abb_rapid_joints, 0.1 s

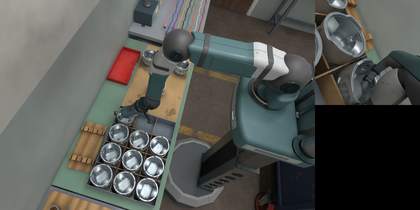R joints -3 84 95 -35 -22, 557 26 79, 4 -22 -97, 94 34 -4, 58, tips 16 8 125, 20 47 119, 5 116 123. Torso joints 959. Base. Camera 391 491 1069, 3 -51 -86, -96 -27 12
MoveAbsJ [-2.8,83.6,94.9,-35.1,-21.6], vmax, fine, tool0;
g_MoveTo 58.5;
Set_thumb [16.1,8.3,124.6];
Set_index [20.2,47.4,119.4];
Set_middle [5.1,116.1,123.1];
Set_torso [959.4];
Set_base [0.0,0.0,0.0];

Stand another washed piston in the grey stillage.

MoveAbsJ [-2.8,83.3,95.3,-35.4,-21.6], vmax, fine, tool0;
g_MoveTo 85.1;
Set_thumb [16.1,-7.7,123.6];
Set_index [21.2,60.4,124.4];
Set_middle [5.1,130.1,117.1];
